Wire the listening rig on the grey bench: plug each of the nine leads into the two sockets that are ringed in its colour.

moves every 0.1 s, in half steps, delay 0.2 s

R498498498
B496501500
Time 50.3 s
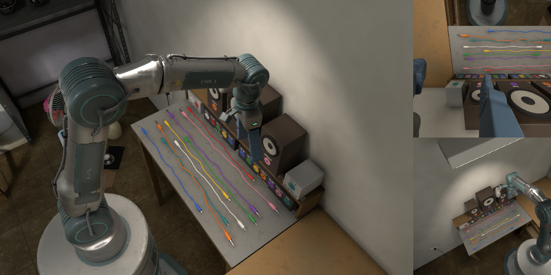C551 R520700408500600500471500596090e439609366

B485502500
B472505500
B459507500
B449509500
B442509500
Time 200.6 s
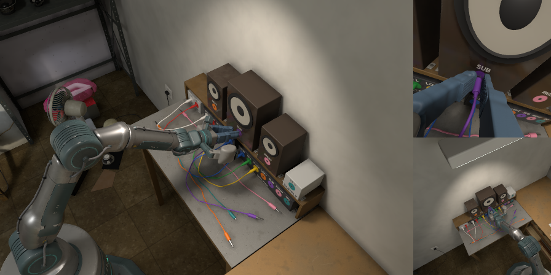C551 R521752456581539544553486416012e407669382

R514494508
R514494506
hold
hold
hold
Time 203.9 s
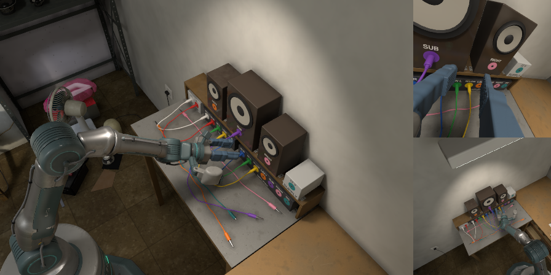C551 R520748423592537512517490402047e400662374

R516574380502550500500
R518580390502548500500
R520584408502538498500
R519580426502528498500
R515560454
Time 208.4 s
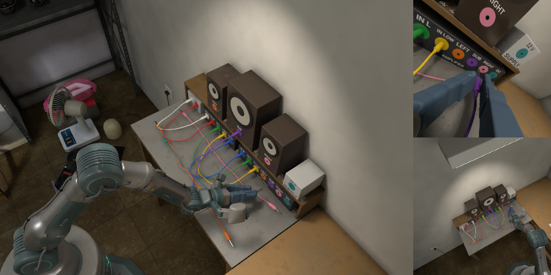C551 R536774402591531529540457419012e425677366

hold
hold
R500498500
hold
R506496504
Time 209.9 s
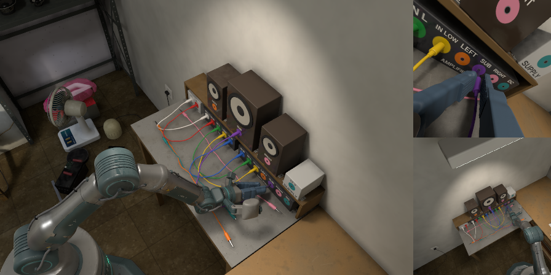C551 R546780409590530532543457421012e431685369

hold
hold
R498496498
hold
hold
R498496498
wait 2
R506496504
R516494508
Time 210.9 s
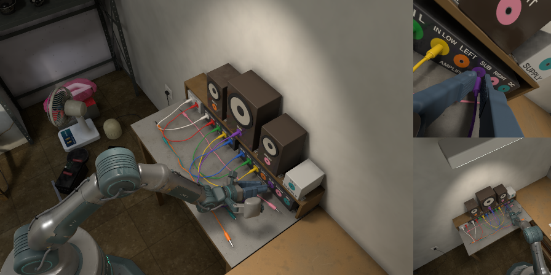C551 R547779410590530532543457421012e432685370

R520494512
R522494512
R520494512500500498500
R524494514
R522494514
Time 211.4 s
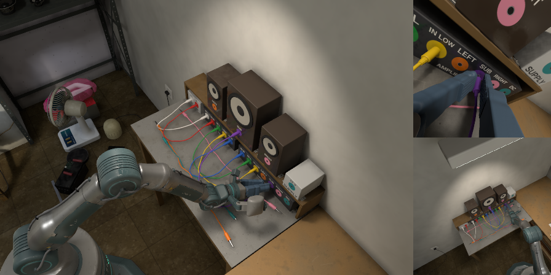C551 R549779411589532532543457421012e433686370

R518494512
hold
hold
R514494508
R516492510
hold
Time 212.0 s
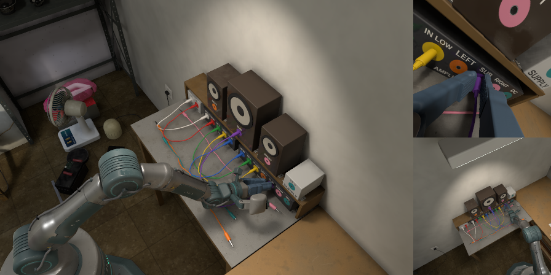C551 R551779413589532532544457421012e434688371

hold
R508490506
R500490500502500496510
R498488498502500496509
hold
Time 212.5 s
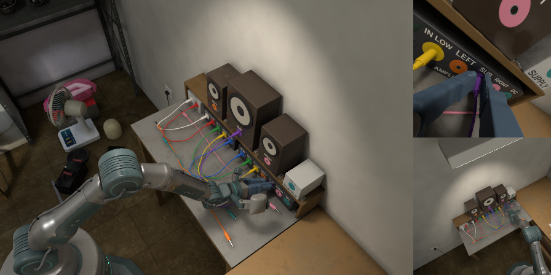C551 R551779413589532532544457421012e433688371

R496496500
hold
hold
hold
R488486494
R476476490500502500500
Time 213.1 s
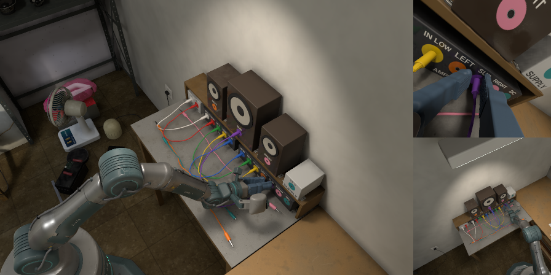C551 R551778413590530532543457421021e433687371

R460460477502510500500
R449452467504520502526
R447454461506530504500
R451462459508540504500
R453472457510546504500
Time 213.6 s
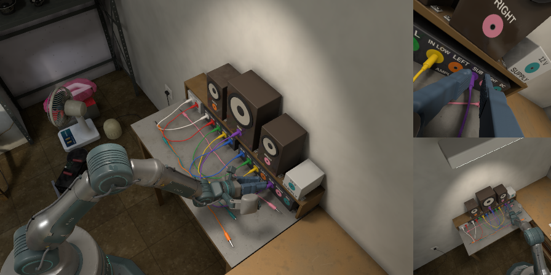C551 R544771408592530526537458417021e426679370

R453478455510550504500
R451484453510554502500
R449488453512556500500
R449492451512558500500
R449496449512558500500
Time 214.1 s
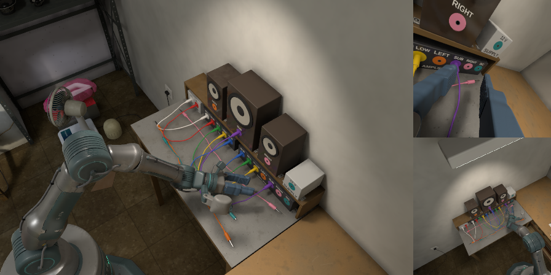C551 R531764397594532489501467405047e414671374

R449504451512558498500
R449508451512558496500
R449512453512558494500
R449516453512558494500
R449524453510558492500
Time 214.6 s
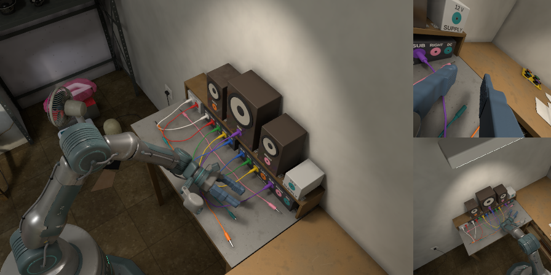C551 R517764384578535447452479415047e412672381

R451532451508558492500
R459542451508550492500
R467548455506540492500
R481542466502522496500
R494532480
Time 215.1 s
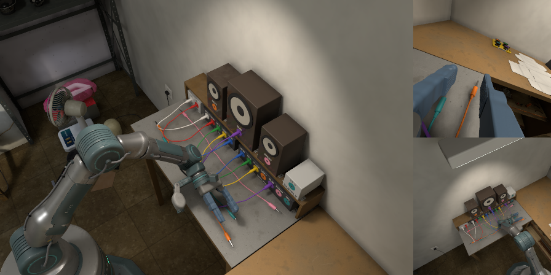C551 R505772372545537419415491448047e419681386

R498516488500502500500
hold
hold
hold
R508504494502498500474
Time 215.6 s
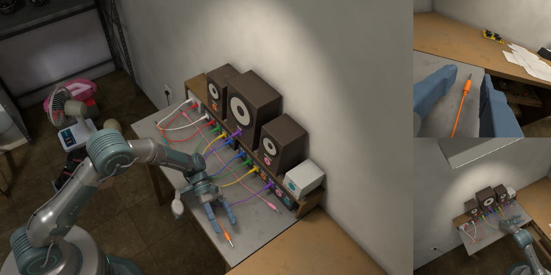C551 R502779367537537415410493457047e424685387

R518512488
R520524486500498500500
R516532488500498500500
R510532492
R504526496
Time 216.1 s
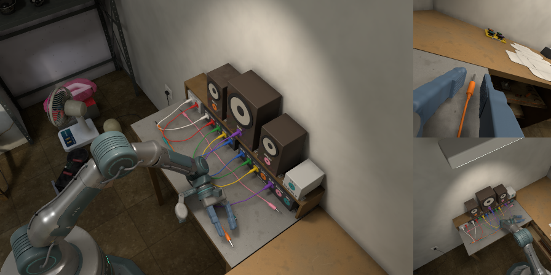C551 R506784365538537415410493456021e426688386

R502518500
R502510502
hold
R500504500
R500504500500498500480
